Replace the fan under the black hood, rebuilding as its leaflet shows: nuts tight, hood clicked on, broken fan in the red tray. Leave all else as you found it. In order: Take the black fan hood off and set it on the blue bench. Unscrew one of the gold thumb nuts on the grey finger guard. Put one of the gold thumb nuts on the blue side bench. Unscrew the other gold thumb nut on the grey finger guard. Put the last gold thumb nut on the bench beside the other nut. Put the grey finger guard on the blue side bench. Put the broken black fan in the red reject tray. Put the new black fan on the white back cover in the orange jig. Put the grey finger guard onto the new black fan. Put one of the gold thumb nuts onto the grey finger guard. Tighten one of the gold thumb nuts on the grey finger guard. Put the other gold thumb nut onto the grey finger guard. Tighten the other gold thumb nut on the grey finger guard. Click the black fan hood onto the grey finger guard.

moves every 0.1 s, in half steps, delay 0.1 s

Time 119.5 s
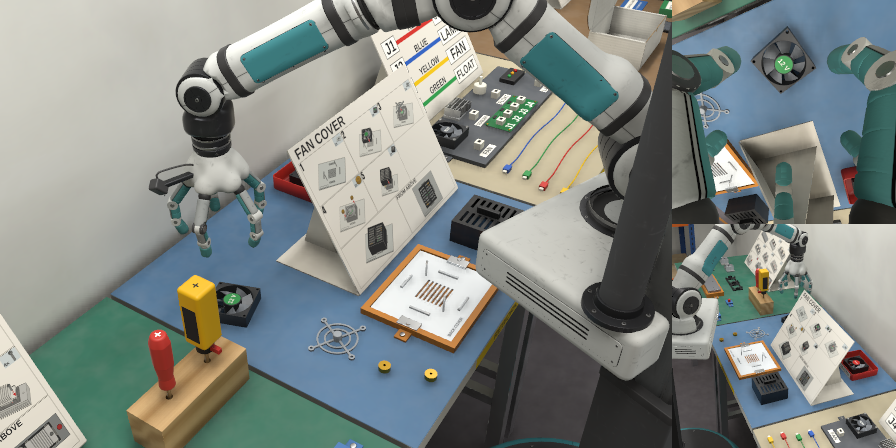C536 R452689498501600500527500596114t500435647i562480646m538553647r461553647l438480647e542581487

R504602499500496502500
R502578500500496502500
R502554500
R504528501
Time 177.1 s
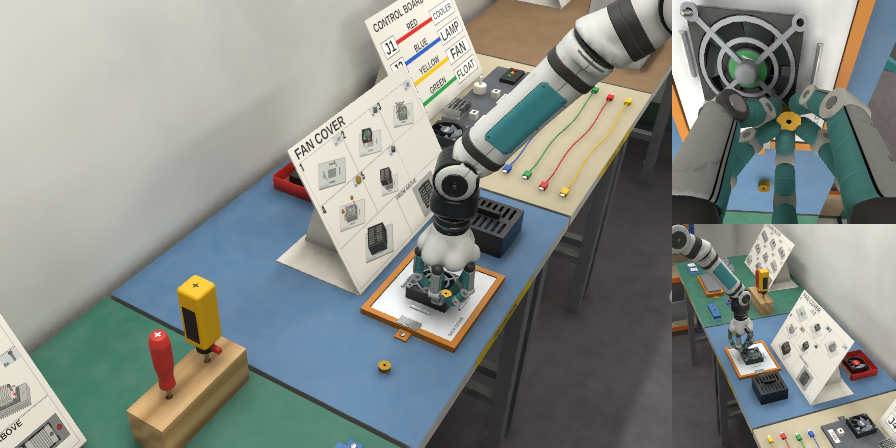C536 R547716493499600500493500400013t500485645i518493647m509513645r493509644l490495643e614577477

R509498498498604498500i478509486m489483488r510487489l516507489
R509498498498604500500
R509498496500604500500
R508498493500602498500i479507487m491482488r512486488l517508488
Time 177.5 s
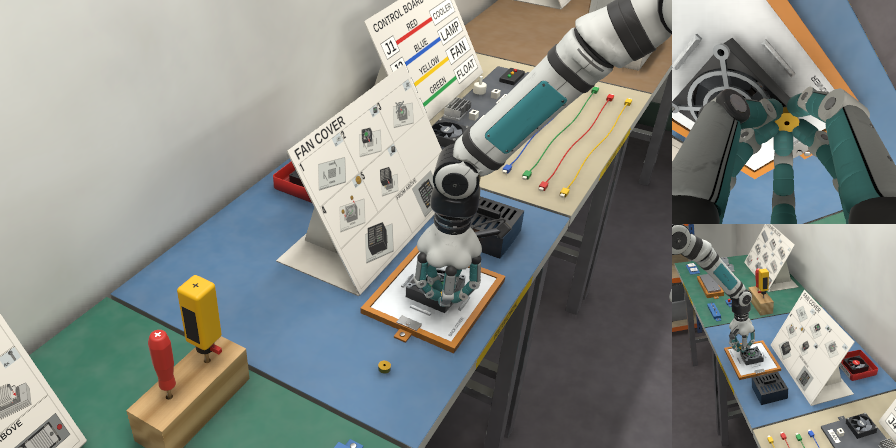C536 R547716494499600500431499428013t500485645i518494647m507514645r492510644l489495644e614577477

R508498493498602500500
R508498493498602500500
R506496493498604500500
R506496493498604500500
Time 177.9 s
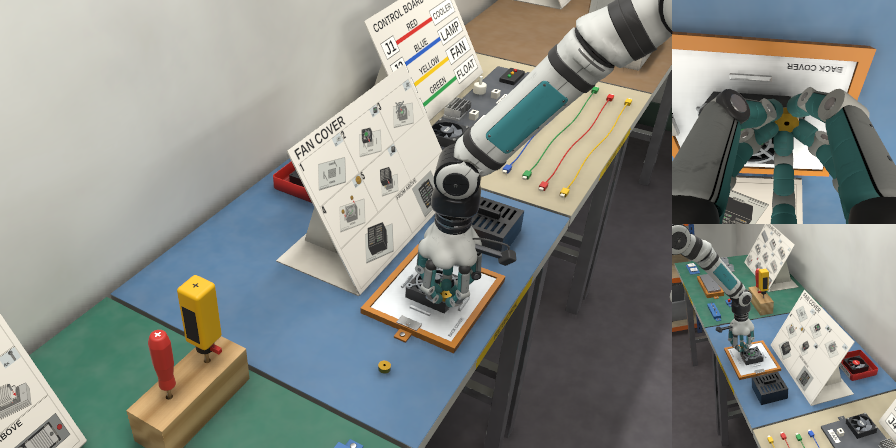C536 R547716494500600500400500508013t500485645i517494647m507514645r492510644l489495644e614577477

R504498493500602500500
R502496492500602500500t499512493m492482488l518509487
R502496492500602500500
R499496494500602502500
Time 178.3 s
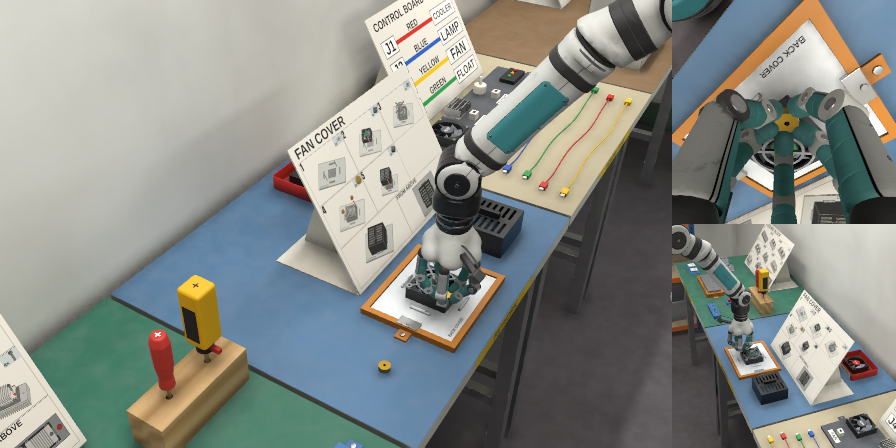C536 R548716494500600501435500576013t500485645i518494646m508514646r493510644l489496644e614577477

R497496493500602502500
R497496495500602502500
R497496495500602502500t499511493m492481488l518509486
R497496497500602502500t499511493i480507488r512485487l518508486
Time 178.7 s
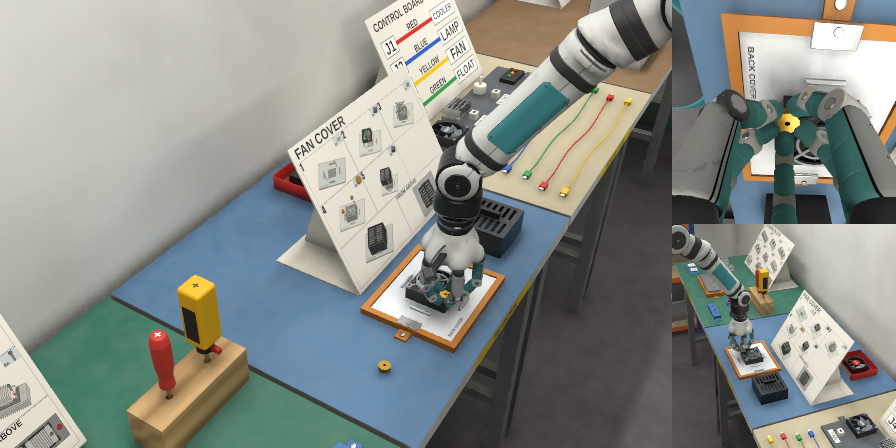C536 R549716493501600500508500600013t500485645i517493647m510513646r493511644l489498644e614577477

R495496497500604502500t499511494i480509488r511484487l518506487
R496496499500604502500t499511494m487483488l518504488
R496496499500602502500t499511493i481511487m486484487
R496496501500602502500t499511493i481512487
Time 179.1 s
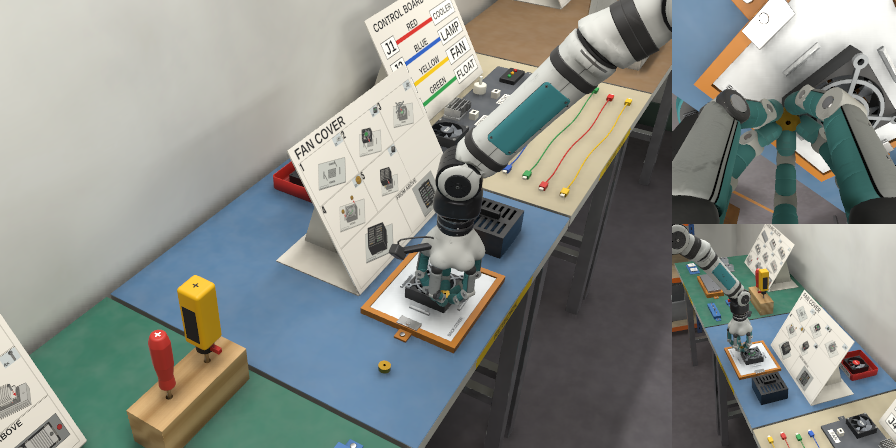C536 R548716493500600500576500565014t500485645i517491647m512512646r495511644l490498643e614577476

R498498502500604502500t499511493i481513487m485484487l517503488
R499496504500604500500t499511494
R499496504500576500500t498511494i481513487m485483487l518503488
R500496502500534500500t498511494i481514487m485484487r509484488
